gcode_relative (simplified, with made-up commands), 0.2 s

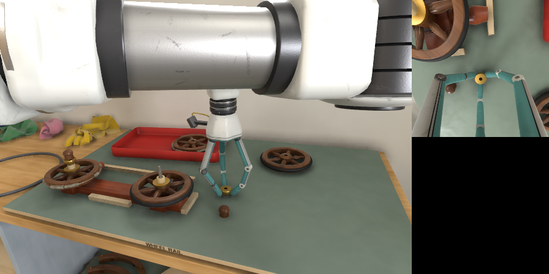R 490 -311 29, 0 1 -100, 81 -59 -1, 24, tips 0 -18 198, 16 10 199, -16 9 199. Base. Camera -73 -492 415, 86 34 -38, 35 -94 -6

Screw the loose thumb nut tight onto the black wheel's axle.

G91 G1 X-2.5 Y4.8 Z14.4 A0.0 B0.1 C4.0 S9.2
